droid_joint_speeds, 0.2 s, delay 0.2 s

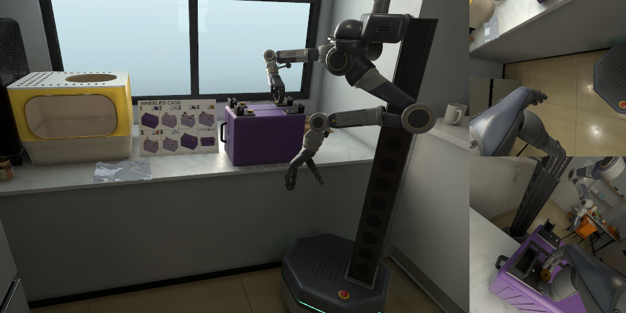R joints 39 79 -91 55 114 -102 -117, 482 -234 964, -2 0 -100, -72 69 2, 23, tips 15 28 125, 24 65 125, 7 66 126, -10 40 66, -22 39 59. L joints -13 -57 17 129 0 -63 -1, 128 306 812, -44 26 -86, -90 -4 44, 96, tips 15 12 123, 21 -106 124, 4 -106 125, -13 -107 122, -28 -104 102. Torso joints 638. Base. Camera -150 1357 1392, 44 -80 -41, -87 -50 3

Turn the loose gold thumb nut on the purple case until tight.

[0.59, -0.12, 0.00, 0.65, -0.03, 0.83, 1.20, 0.96, 0.000, 0.028, -0.011, 0.000, -0.016, -0.006, 0.000, -0.012, -0.008, 0.000, 0.000, -0.006, -0.002, 0.000, -0.006, 0.00, 0.00, 0.00, -0.02, 0.00, 0.01, 0.00, 0.00, 0.000, 0.000, 0.000, 0.000, 0.000, 0.000, 0.000, 0.000, 0.000, 0.000, 0.000, 0.000, 0.000, 0.000, 0.000, 0.005, 0.000, 0.000, 0.00]
